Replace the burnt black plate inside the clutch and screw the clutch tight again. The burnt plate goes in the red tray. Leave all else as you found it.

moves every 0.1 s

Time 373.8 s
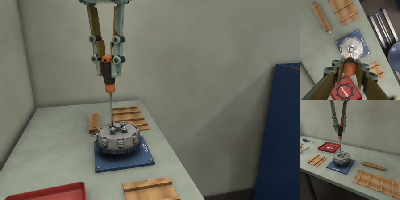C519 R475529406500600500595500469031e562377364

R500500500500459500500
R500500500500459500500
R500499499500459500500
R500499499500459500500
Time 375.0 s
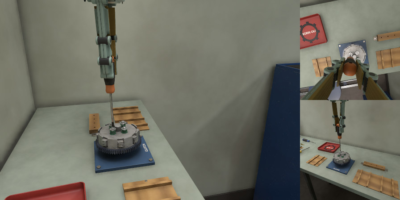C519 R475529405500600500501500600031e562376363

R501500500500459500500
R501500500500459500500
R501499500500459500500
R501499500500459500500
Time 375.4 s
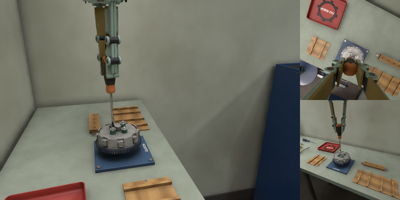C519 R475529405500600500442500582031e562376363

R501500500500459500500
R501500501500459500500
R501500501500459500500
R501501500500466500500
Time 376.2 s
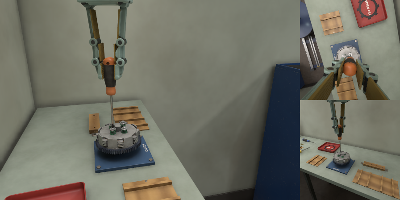C519 R476531405500600500401500514031e562377364

hold
hold
R500502500500518500500
R500502499500535500500
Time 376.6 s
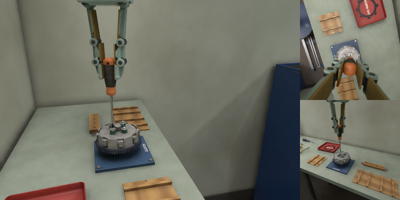C519 R476531405500600500403500523031e562377364

R500502499500540500500
R499502499500541499500
R499502500499541499500
R499502500499541500500
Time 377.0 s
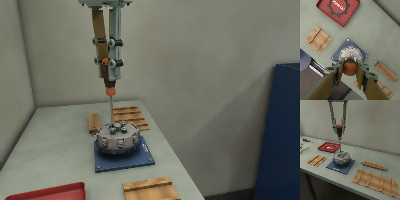C519 R475531405500600500433500574031e561377364

R501502500500541500500
R500502499500541500500
R499502500500541500500
R500502500499541500500
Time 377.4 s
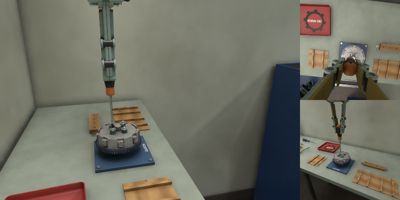C519 R475531405500600501488499599031e561377363

R500502501499541500500
R499502500499541500500
R499502500500541500500
R500502500500541500500
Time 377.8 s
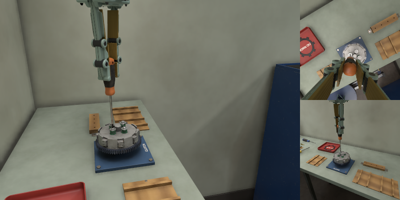C519 R475531405500600501547499588031e561377364

R500502501499541500500
R500502501499541500500
R500502501499541500500
R500502500500541500500
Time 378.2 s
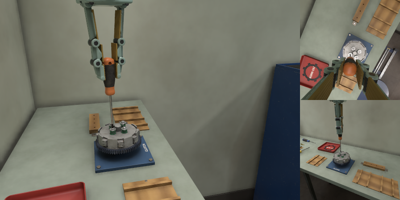C519 R474531406500600500585500552031e561377364

R500502500500541500500
R500502501500541500500
R501502501499540501500
R501502501499541501500
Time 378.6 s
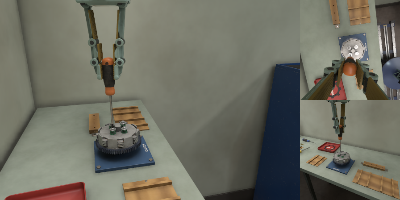C519 R475531406500600500599500487031e561377364

R500502500500541500500
R500502500500541500500
R501502500500541500500
R501502501499541501500
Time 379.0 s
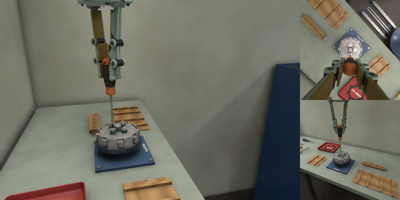C519 R475531406500600501574500432031e561377364

R500502500500541500500
R501502500500541500500
R501502500500541500500
R501502500500541500500
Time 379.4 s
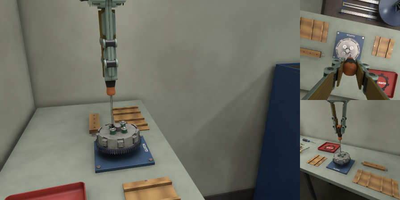C519 R475531406500600500521500402031e561377364

R501502500500541500500
R500499500500530500500
R501495500500511500500
R500494500500490500500
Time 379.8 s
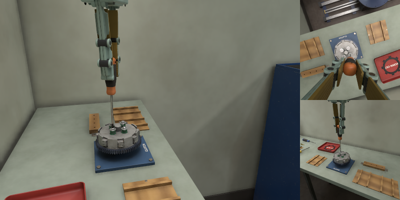C519 R476531406500600500481500402031e562377364

R499496500501472500500
R498499501500462500500
R499500500500459500500
R500499500500459500500
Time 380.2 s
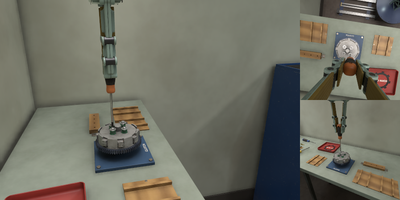C519 R475530406500600500531500405031e562377364

R499499500500459500500
R499500500500459500500
R499500500500459500500
R499499500500459500500
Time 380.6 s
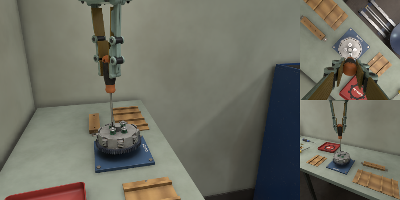C519 R475530406500600500581500441031e562377364

R499500499500459500500
R499500499500458500500
R500500499500459500500
R500499500500459500500
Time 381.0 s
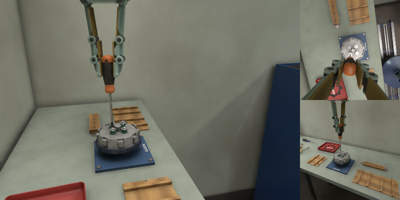C519 R475530406500600500600500499031e561377364

R500500499500459500500
R500500499500459500500
R500500499500459500500
R500499499500459500500
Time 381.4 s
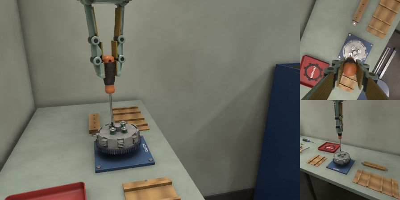C519 R475530405500600500581500558031e562377364

R500499499500458500500
R500500499500458500500
R501500500500459500500
R501500500500459500500
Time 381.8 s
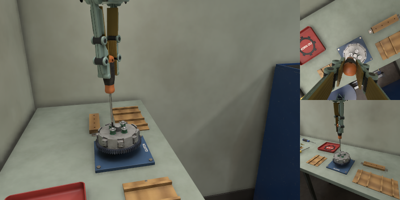C519 R475530405500600500532500595031e562377363

R501500500500459500500
R501500500500459500500
R501500500500459500500
R501499500500459500500
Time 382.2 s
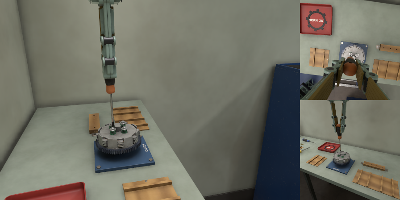C519 R475530405500600500470501595031e562377364

R501500500501459500500
R501500500500459500500
R500500500500459500500
R500500500500459500500
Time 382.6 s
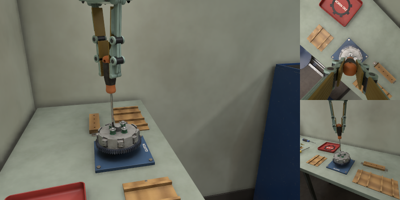C519 R475530405500600500420500560031e562376363

R501499500500459500500
R501501501500466500500
R501503501500480500500
R500505500500492500500
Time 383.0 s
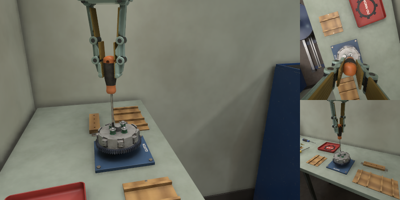C519 R476530405500600500401500516031e562377364

R500504499
R500503500500499500500
hold
hold
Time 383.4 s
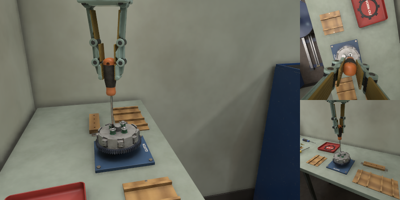C519 R475531405500600500401500513031e561377364

hold
hold
R500502499500517500500
R500502499500534500500
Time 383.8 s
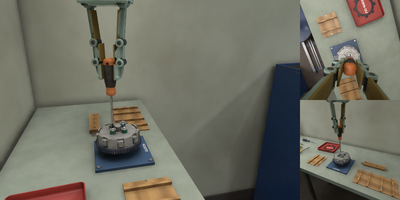C519 R475531405500600500405500530031e561377364

R500502499500541500500
R500502500499541500500
R500502500499541500500
R499502500499541499500
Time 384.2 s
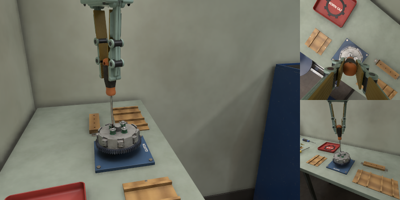C519 R475531405499600500439500579031e562377364

R499502499500541499500
R499502499500541499500
R500502500500541500500
R500502501499541500500
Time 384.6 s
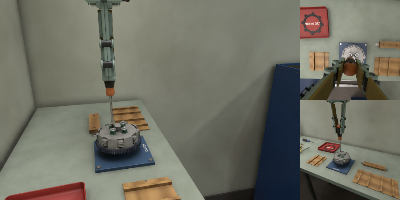C519 R475531405500600501495499600031e561377363

R500502501499541500500
R500502500500541500500
R500502500500541500500
R499502500500541500500
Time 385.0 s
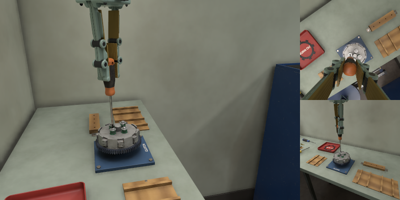C519 R475531405500600501553499585031e561377364

R500502501499541500500
R500502501499541500500
R500502500499541500500
R500502500500541500500
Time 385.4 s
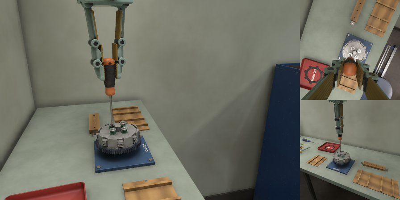C519 R475531406500600500592500539031e561377364

R500502500500541500500
R500502501499541500500
R500502501499541500500
R500502501499541500500
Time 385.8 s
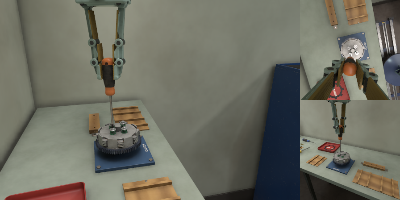C519 R475531406500600500598500479031e561378364

R501502500500541501500
R501502500500541500500
R500502500500541500500
R500502501500541500500
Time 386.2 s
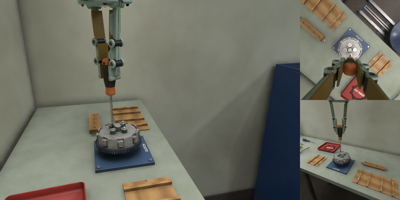C519 R475531406501600500568500427031e561377364

R501502501500541501500
R501502500500541500500
R501502500500541500500
R501502500500541500500
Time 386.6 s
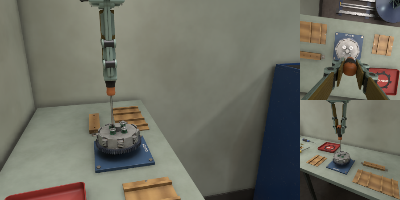C519 R475531406500600500514500401031e561377364

R501502500500541500500
R500499500500530500500
R500495500500511500500
R500493500500490500500
